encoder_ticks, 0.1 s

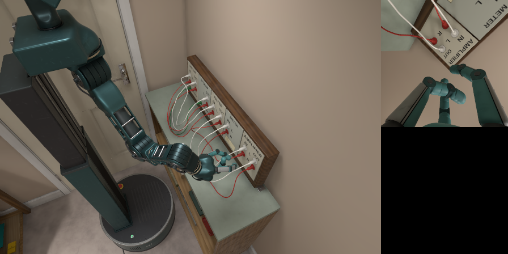R joints 63 27 107 22 -112 -56, 445 -371 1108, 92 -2 -39, 38 17 91, 32, tips 0 29 107, 19 11 152, -19 11 152. Torso joints 760. Base. Camera 151 -727 1864, 23 59 -77, 92 -39 -2
2767,2351,3268,2303,770,1413,32,0,29,107,19,11,152,-19,11,152,760,0,0,2048

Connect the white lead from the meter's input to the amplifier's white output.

done
